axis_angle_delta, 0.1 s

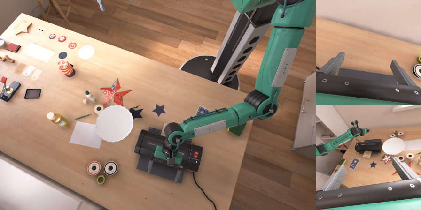R 614 -47 498, 9 86 -51, 94 -24 -24, 110. L 677 603 170, 48 60 -64, 78 -62 0, 110. Camera 671 601 1010, -10 -34 -93, -93 36 -3

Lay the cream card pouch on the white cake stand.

right position: 0.0 0.0 0.0; rotation: 0.61 -0.74 0.30 0.1
left position: 0.9 0.1 0.1; rotation: -0.22 -0.84 -0.50 0.2
